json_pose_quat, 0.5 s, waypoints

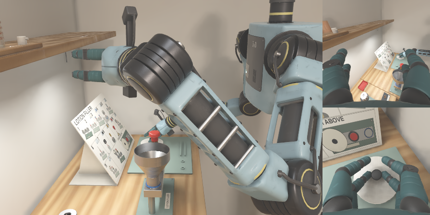R 489 -460 49, 74 -25 -63, -32 -95 0, 20, tips 19 -18 131, 19 18 131, -19 19 132, -19 -17 132. L 461 309 532, 48 -87 -10, -88 -48 -9, 112, tips 19 66 131, 19 -66 131, -19 -66 131, -19 66 131. Base. Camera 323 864 619, 8 -95 -30, -100 -7 -3
{"right": {"position": [0.489, -0.460, 0.049], "rotation": [0.071, 0.890, -0.148, 0.426], "gripper": 0.020, "thumb": [0.019, -0.018, 0.131], "index": [0.019, 0.018, 0.131], "middle": [-0.019, 0.019, 0.132], "ring": [-0.019, -0.017, 0.132]}, "left": {"position": [0.461, 0.309, 0.532], "rotation": [0.313, 0.622, -0.406, 0.592], "gripper": 0.112, "thumb": [0.019, 0.066, 0.131], "index": [0.019, -0.066, 0.131], "middle": [-0.019, -0.066, 0.131], "ring": [-0.019, 0.066, 0.131]}, "base": [0.000, 0.000, 0.000]}

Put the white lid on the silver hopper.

{"right": {"position": [0.488, -0.453, 0.119], "rotation": [0.054, 0.896, -0.110, 0.428], "thumb": [0.019, -0.019, 0.131], "index": [0.019, 0.019, 0.131], "middle": [-0.019, 0.013, 0.131], "ring": [-0.019, -0.012, 0.131]}, "left": {"rotation": [0.312, 0.622, -0.406, 0.592]}}
